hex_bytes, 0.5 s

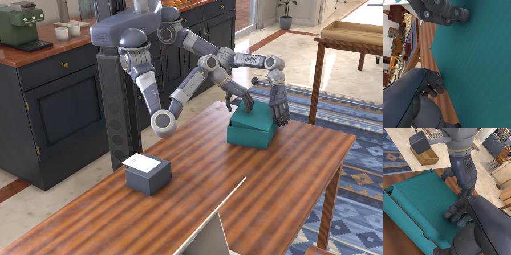R 177 726 1501, 6 100 0, 99 -6 -12, 58, tips 15 13 125, 21 85 125, 4 86 125, -13 84 122, -28 87 110. L 359 772 1486, 39 91 -16, 40 -1 92, 65, tips 15 -7 125, 21 -87 125, 4 -87 125, -13 -87 122, -28 -89 109. Base. Camera 1596, -1 48 88, 100 3 0

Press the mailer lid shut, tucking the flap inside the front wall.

8067E280589C7FD8105278007F18007F880880080081780180080080080080080080080080080080080053F800800800800800800800800800800800800800800800800800800
